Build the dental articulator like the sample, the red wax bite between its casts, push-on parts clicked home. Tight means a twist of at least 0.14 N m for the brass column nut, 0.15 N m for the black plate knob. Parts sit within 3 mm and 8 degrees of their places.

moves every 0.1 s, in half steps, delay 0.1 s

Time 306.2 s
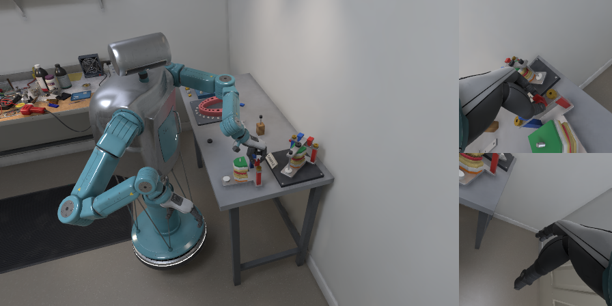C541 R448710407491600502598509484096t515488623i521606624m504606625e363688400 L519708480500600500403500477007t515469624i517438625m507455563e486654547

L500500500t499500500i499500500
Lt499501500i498499500
Lt499501500i499498500
Lt500502500i500498500
Lt500505500i500495500m500500502
L500496500t500506500i500494500
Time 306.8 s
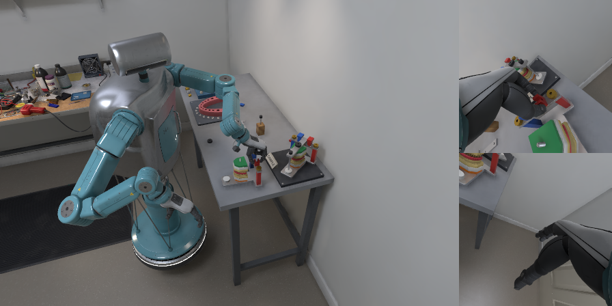C541 R448711407491600502598509484096t515488623i521606624m504606625e363688400 L519707480500600500403500477013t515473624i515434625m507455563e486654547

L500490500t500504500i500496500m500502507
L500476500m500502508
L500468500m500501507
L500476500m500499505
Lm500500502
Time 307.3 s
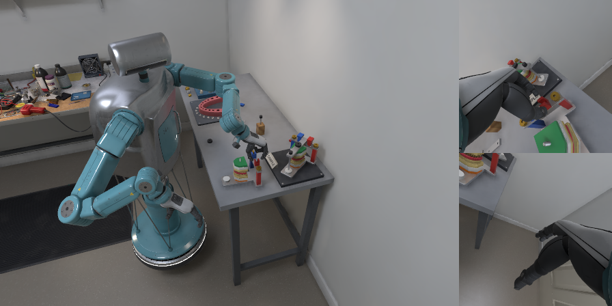C541 R448711407491600502598509484096t515488623i521606624m504606625e363688400 L519702480500600500403500477018t515477624i515430625m507457572e486651547

Lm499499502
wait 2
Lt500504501i500495501m500500504
Lt500514502i502483502m499498520
Lt500526501i505474501m499477542
Lt501530498i507472498m499445545
